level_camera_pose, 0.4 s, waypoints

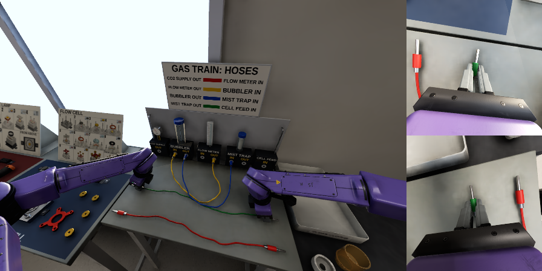R 245 559 257, 35 93 -8, -23 0 -97, 12. L -299 559 391, -35 93 8, 24 0 97, 12. Base. Camera 1426, 0 57 82, 100 0 0
R561640314535593492477500403012 L425640348465593508524500597012 B500500500

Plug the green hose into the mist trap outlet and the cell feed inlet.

R560631309535593491477499403000 L424631341465593509525500597000
